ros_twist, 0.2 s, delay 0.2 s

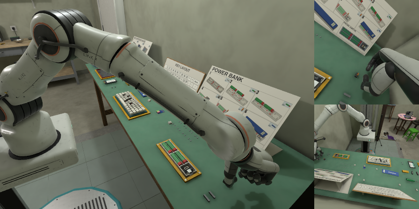R 626 -464 53, -1 1 -100, 100 -1 -1, 5, tips 24 48 155, 25 86 157, 9 62 105, -14 57 94, -31 55 85. Base. Camera 235 -671 557, 40 77 -50, 88 -48 -3

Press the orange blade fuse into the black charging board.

twist: {linear: {x: 0.001, y: 0.000, z: -0.005}, angular: {x: 0.00, y: 0.00, z: 0.00}}
gripper: {position: 0.005}
thumb: {thumb_x: 0.000, thumb_y: 0.000, thumb_z: 0.000}
index: {index_x: 0.000, index_y: 0.000, index_z: 0.000}
middle: {middle_x: 0.000, middle_y: 0.000, middle_z: 0.000}
ring: {ring_x: 0.000, ring_y: 0.000, ring_z: 0.000}
little: {little_x: 0.000, little_y: 0.000, little_z: 0.000}
cmd_vel: {linear: {x: 0.000, y: 0.000}, angular: {z: 0.00}}
